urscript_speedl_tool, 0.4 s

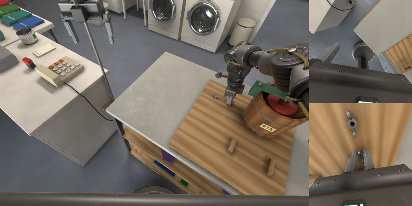R 402 653 483, 17 98 -12, 56 0 83, 18. L -205 292 473, 0 100 0, 100 0 -1, 110. Camera 687, 0 81 58, 100 0 0

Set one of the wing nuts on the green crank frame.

speedl(in_tool([-0.045, 0.001, -0.214, 0.02, 0.00, 0.18]), a=5) # right
rq_move(255) # right
speedl(in_tool([0.000, 0.000, 0.000, 0.00, 0.00, 0.00]), a=5) # left
rq_move(0) # left
